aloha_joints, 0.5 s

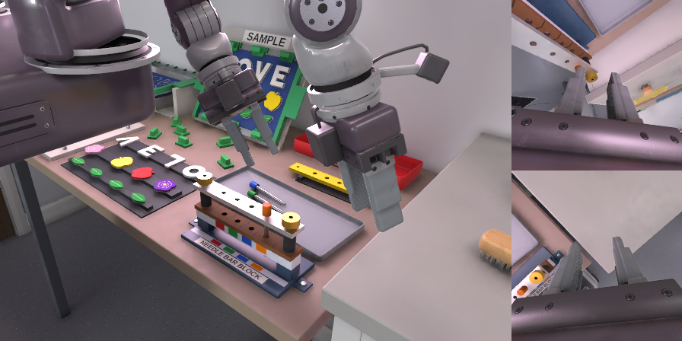R joints 57 15 39 126 -1 -20 154, 227 -440 983, 19 -28 -94, -52 -84 15, 42. L joints -48 27 56 79 -66 -27 -18, 293 -215 950, -1 -62 -79, 69 -57 44, 31. Torso joints 823. Base. Camera -152 -597 1239, 66 58 -48, 66 -75 1
[-0.846, 0.476, 0.973, 1.371, -1.149, -0.475, -0.316, 0.33, 0.986, 0.266, 0.675, 2.203, -0.012, -0.349, 2.694, 0.45, 0.823, 0.000, 0.000, 0.000]

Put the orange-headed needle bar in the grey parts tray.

[-1.030, 0.700, 0.738, 1.413, -0.926, -0.357, 0.416, 0.33, 0.985, 0.265, 0.675, 2.205, -0.012, -0.349, 2.696, 0.45, 0.823, 0.000, 0.000, 0.000]
